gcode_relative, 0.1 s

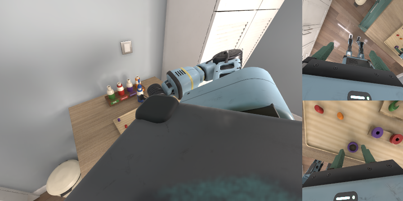R 276 -387 933, 14 2 -99, 10 -99 0, 52. L 341 132 1274, 0 0 -100, 0 -100 0, 110. Base. Head -60 42. Camera 91 -73 1421, 37 -64 -67, -87 -50 0

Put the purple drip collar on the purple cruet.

T1 G91 G1 X-0.2 Y0.1 Z-2.6
